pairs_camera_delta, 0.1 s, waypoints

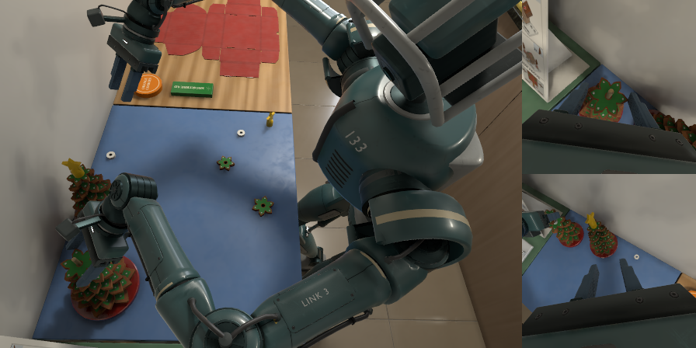R -302 -182 721, -47 76 44, -69 -63 35, 39. L -352 171 645, -65 67 36, -50 -74 45, 72. Base. Camera 829, 6 -55 -84

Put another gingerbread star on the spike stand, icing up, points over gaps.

R: position x=+0 y=+0 z=-1 grip=-1 | L: position x=-1 y=+10 z=+16 rotation rx=+0.1 ry=+0.0 rz=+0.1 grip=-10 | base forward=+1 left=+0 turn_left=+0.0
